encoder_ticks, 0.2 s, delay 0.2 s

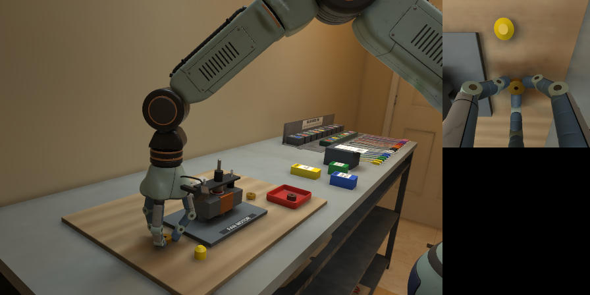R joints -32 42 86 -5 46 -25, 471 301 28, -1 -1 -100, 49 87 -1, 21, tips 0 -19 146, 16 10 146, -16 9 146. Torso joints 286. Base. Camera 44 697 353, 59 -77 -24, -78 -62 7
1688,2528,3023,1987,2577,1759,21,0,-19,146,16,10,146,-16,9,146,286,0,0,2048

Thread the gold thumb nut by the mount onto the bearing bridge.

1687,2512,3023,1988,2593,1758,7,0,-11,143,6,3,141,-6,3,141,286,0,0,2048
